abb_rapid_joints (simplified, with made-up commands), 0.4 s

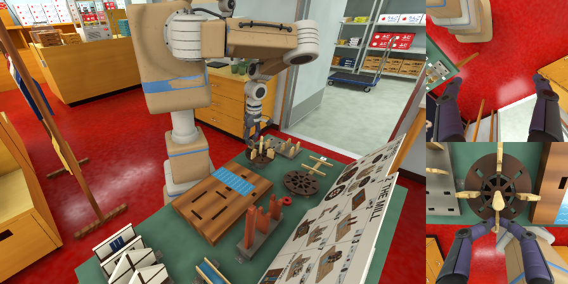R joints 87 10 -124 111 -59 -15 -20, 274 -141 89, 0 0 -100, -88 -48 0, 0, tips 0 -9 145, 0 8 146. L joints 142 45 -127 124 -73 30 73, 318 317 363, 0 0 -100, -1 100 0, 126, tips 0 75 146, 0 -74 147. Torso joints 618. Base. Camera -70 -834 597, 20 81 -55, 96 -27 -4
T_ROB_R: MoveAbsJ [87.1,9.9,-123.6,111.4,-58.8,-15.1,-20.2], v10, fine, tool0;
T_ROB_R: g_MoveTo 0.4;
T_ROB_R: Set_thumb [0.0,-8.5,145.3];
T_ROB_R: Set_index [0.0,8.5,146.2];
T_ROB_L: MoveAbsJ [142.1,45.1,-126.5,124.4,-73.1,30.0,72.7], v10, fine, tool0;
T_ROB_L: g_MoveTo 126.1;
T_ROB_L: Set_thumb [0.0,74.6,146.0];
T_ROB_L: Set_index [0.0,-74.0,146.6];
Set_torso [618.4];
Set_base [0.0,0.0,0.0];

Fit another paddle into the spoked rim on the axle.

T_ROB_R: g_MoveTo 12.3;
T_ROB_R: Set_thumb [0.0,-16.0,145.3];
T_ROB_R: Set_index [0.0,15.8,146.3];
Set_base [0.0,-0.1,0.0];
